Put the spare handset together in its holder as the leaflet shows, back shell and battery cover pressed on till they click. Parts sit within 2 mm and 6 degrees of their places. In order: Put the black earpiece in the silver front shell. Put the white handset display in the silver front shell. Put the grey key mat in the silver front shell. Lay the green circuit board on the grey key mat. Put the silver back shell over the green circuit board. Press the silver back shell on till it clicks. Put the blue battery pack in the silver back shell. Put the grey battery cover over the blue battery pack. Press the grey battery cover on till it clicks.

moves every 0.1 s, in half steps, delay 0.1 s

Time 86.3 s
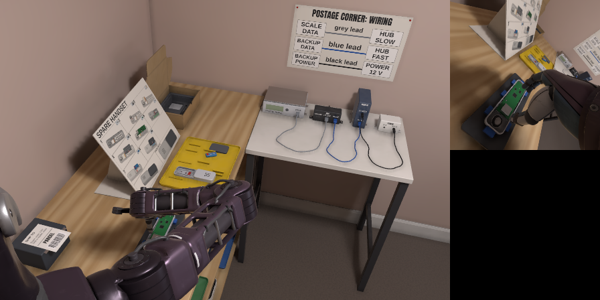C537 R455721455499600505505495600057t512505604i520574605m505574605r492533556l482533550e515655407

R491468504511464501500
R491470504510464499500
R491472504510462499500
R490474502512464499500
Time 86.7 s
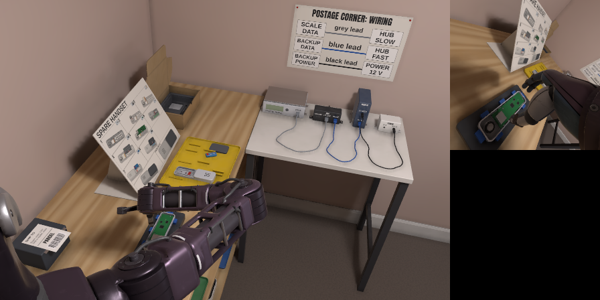C537 R454716456497599511484489598057t512504604i520574605m505574605r492533556l482533550e519652404

R490476502512464499500
R488478501512464497500
R488478501512464497500
R485478500511464495500
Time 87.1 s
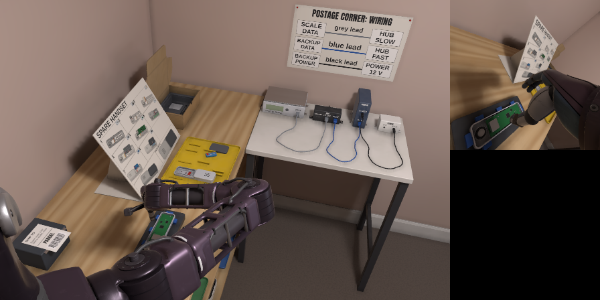C537 R452712457495598518460482590057t512504604i520574605m505574605r492533556l482533550e522650402

R485480500511464495500
R486480502511464495500
R485482500511464495500
R485482500513464495500
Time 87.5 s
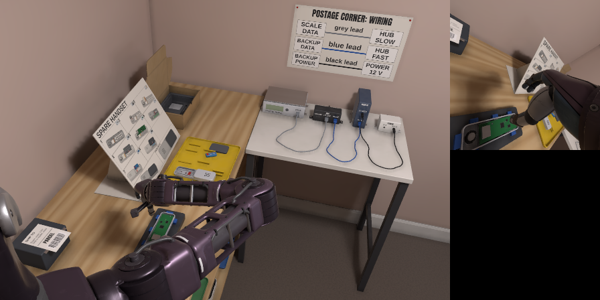C537 R449708458494597524439477576057t512504604i520574605m505574605r492533556l482533550e524648401

R485484500513464493500
R484484500513464493500
R483484498513464493500e500488502
R483484498513466493500e497484505
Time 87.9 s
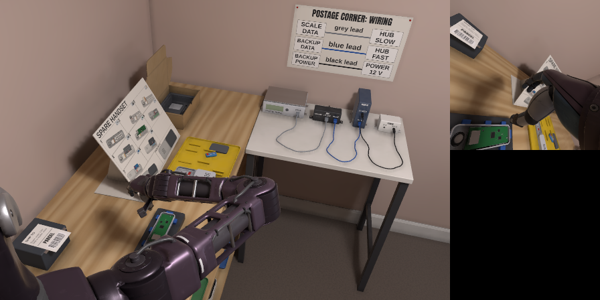C537 R446705458492595530422475557057t512504604i520574605m505574605r492533556l482533550e524647401

R485484498514466490500e497484505
R483486496514466490500e495490505
R484488496512470491500e495492505
R487490497508476492500e495498503
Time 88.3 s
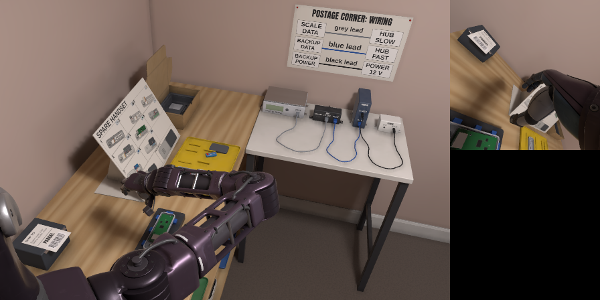C537 R443702458490592537409477533057t512504604i520574605m505574605r492533556l482533550e523645402

R491494498505484495500e497500503
R495498497e499496502
Re500496500
hold
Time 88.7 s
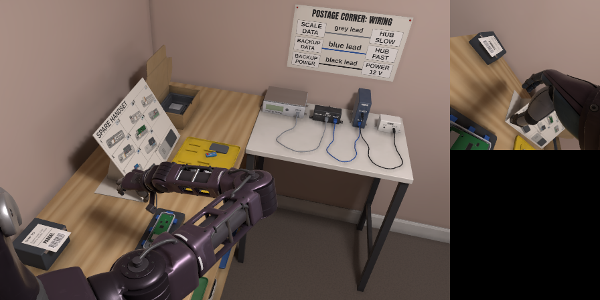C537 R442701458489592538406478526057t512504604i520574605m505574605r492533556l482533550e522644403

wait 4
R499500496
hold
hold
hold
B499498501
